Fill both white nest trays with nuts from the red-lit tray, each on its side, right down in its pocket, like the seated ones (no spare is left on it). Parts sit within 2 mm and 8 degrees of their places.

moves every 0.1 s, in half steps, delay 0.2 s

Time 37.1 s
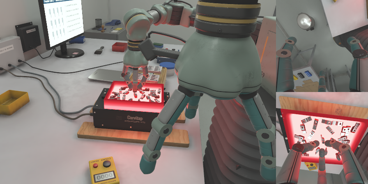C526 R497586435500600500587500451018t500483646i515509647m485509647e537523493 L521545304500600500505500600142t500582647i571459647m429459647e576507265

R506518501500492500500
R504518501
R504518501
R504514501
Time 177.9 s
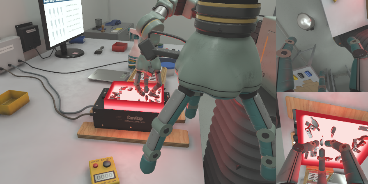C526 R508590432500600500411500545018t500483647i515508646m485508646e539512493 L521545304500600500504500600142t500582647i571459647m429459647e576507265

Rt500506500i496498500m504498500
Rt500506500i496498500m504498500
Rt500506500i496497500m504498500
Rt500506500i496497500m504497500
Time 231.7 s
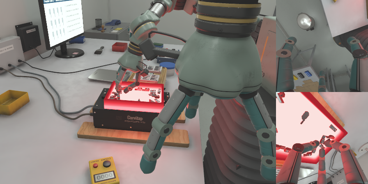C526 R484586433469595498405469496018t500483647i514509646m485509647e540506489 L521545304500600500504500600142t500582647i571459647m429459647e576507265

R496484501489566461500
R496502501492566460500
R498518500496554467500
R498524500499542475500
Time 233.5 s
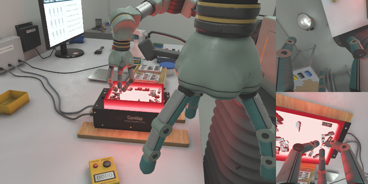C526 R482586433493600500407494537018t500483647i514509646m485509647e536509481 L521545304500600500504500600142t500582647i571459647m429459647e576507265

R490510498510436534500e510496520
R496524499e500510508
R500530500502486509500
R502528500
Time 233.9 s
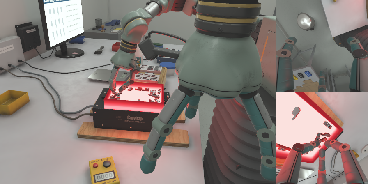C526 R479586432471596497405471494018t500483647i514509646m485509647e538507487 L521545304500600500504500600142t500582647i571459647m429459647e576507265

R506518501
R510508502
R513506505t500497501
R513504505t500495502
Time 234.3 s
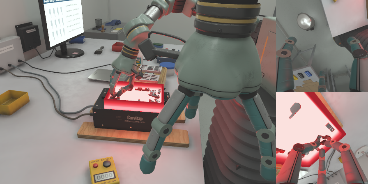C526 R479590432468595496406467487016t500486646i514509646m485509647e538509487 L521545304500600500505500600142t500582647i571459647m429459647e576507265

R515504505t500493503
R517502505t500492503
R517504505t500491504
R515502505t500491504
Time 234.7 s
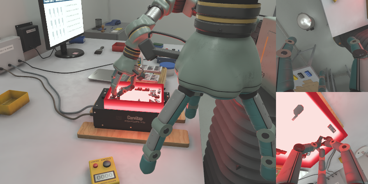C526 R480590432467594496406467487015t500488644i514509646m485509647e538509488 L521545304500600500504500600142t500582647i571459647m429459647e576507265

R514496503t500499500
R516488503t500503499
R514476503
R511466504
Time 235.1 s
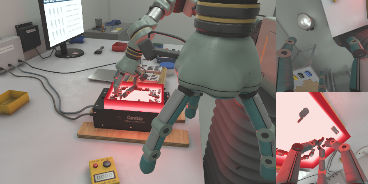C526 R482591433468595496406468487021t500479648i514509646m485509647e539508489 L521545304500600500505500600142t500582647i571459647m429459647e576507265

R507454504497508495500
R504448503496518489500
R498452502492538476500
R496464499490556466500
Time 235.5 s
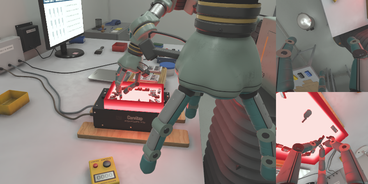C526 R484587433468595496406468488018t500482647i514509646m485509647e540506490 L521545304500600500504500600142t500582647i571459647m429459647e576507265

R496484499492566460500
R496500499496566460500
R498516500498556467500
R498524502501542476500
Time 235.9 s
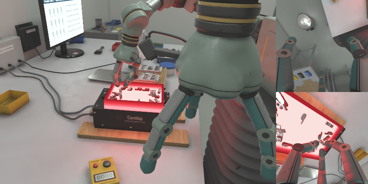C526 R484581433483598498403483515018t500483647i514509646m485509647e539504485 L521545304500600500504500600142t500582647i571459647m429459647e576507265

R500524502501526486500
R502518502500514492500
hold
R504504503
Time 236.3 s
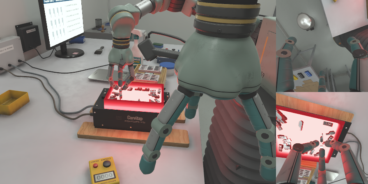C526 R483584433499600500409499541018t500483647i514509646m485509647e535507479 L521545304500600500504500600142t500582647i571459647m429459647e576507265

hold
hold
hold
R504510503
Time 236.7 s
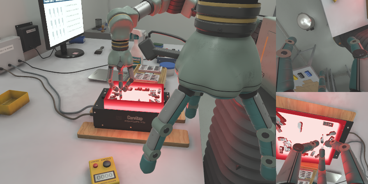C526 R483586433500600500410500543018t500483647i514509646m485509647e535508479 L521545304500600500505500600142t500582647i571459647m429459647e576507265

R504522501
R504528501
R502524500
R502516500
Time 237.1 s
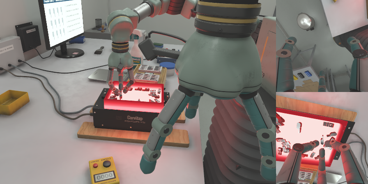C526 R484588433500600500410500543018t500483647i514509646m485509647e534509479 L521545304500600500504500600142t500582647i571459647m429459647e576507265

R504510503t500505500i497498501m504498500
R504504503t500506500
Rt500506500i496498500m504498500
Rt500506500i495497500m505497500
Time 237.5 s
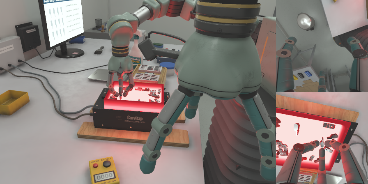C526 R483591433500600500410500543015t500485647i514508647m486508647e534512479 L521545304500600500504500600142t500582647i571459647m429459647e576507265

Rt500506500i495497500
Rt500506500i495497500m505497500
Rt500503498i497498498m503498498
Rt500508496i490494494m510494495
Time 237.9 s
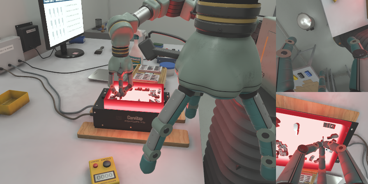C526 R483591433500600500410500543004t500492647i509506648m490506647e534512479 L521545304500600500505500600142t500582647i571459647m429459647e576507265

Rt500509496i489493494m511494494
Rt500510496i488493494m511493494
Rt500510495i487492493m512493493
Rt500511494i486491491m513492492
Rt500512493i486490490m514491491
